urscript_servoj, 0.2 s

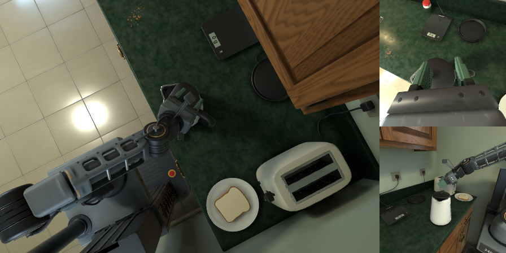R joints 87 -17 133 -122 -24 -76, 142 -397 1185, 37 -71 -60, -86 -51 7, 50. Torso joints 538. Camera 15 -327 2027, 7 -4 -100, -45 -89 0
servoj([1.5257, -0.2897, 2.3145, -2.1372, -0.4153, -1.3217])
rq_move(118)
set_torso([0.538])

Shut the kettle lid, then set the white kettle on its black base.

servoj([1.4867, -0.2858, 2.3500, -2.1056, -0.3765, -1.3428])
